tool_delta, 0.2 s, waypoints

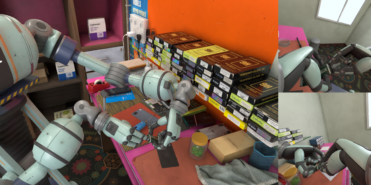R 16 486 487, 76 61 21, 45 -26 -85, 0, tips 14 36 124, 17 56 125, 6 45 64, -11 43 56. L 37 509 495, -76 65 -9, -23 -13 96, 18, tips 17 -23 107, 17 -68 108, 6 -45 63, -10 -43 55. Camera 671, 0 53 85, 100 0 0

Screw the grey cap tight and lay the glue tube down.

R500501500500500520500t502516494i502483493m500500500r500500500 L500500500500500500485t500494498i501507497m500500500r500500500
